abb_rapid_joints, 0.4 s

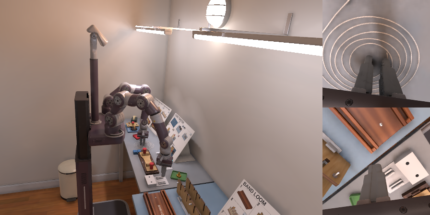R joints 45 24 48 79 0 29 -106, 336 -465 142, 0 0 -100, -87 49 0, 0. L joints -3 50 32 104 0 -6 70, 347 171 13, -1 0 -100, -92 39 1, 16. Torso joints 818. Base. Camera -86 -1591 992, 30 90 -32, 95 -29 7
T_ROB_R: MoveAbsJ [45.2,23.6,47.8,79.2,0.4,29.2,-106.0], vmax, fine, tool0;
T_ROB_R: g_MoveTo 0.0;
T_ROB_L: MoveAbsJ [-3.4,50.4,31.8,104.2,0.4,-5.9,69.7], vmax, fine, tool0;
T_ROB_L: g_MoveTo 16.4;
Set_torso [818.2];
Set_base [0.0,0.0,0.0];

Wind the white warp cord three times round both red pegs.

T_ROB_R: g_MoveTo 0.1;
T_ROB_L: MoveAbsJ [-4.3,51.2,30.8,102.4,0.5,-4.1,70.5], vmax, fine, tool0;
T_ROB_L: g_MoveTo 16.3;
Set_base [0.1,0.0,0.0];
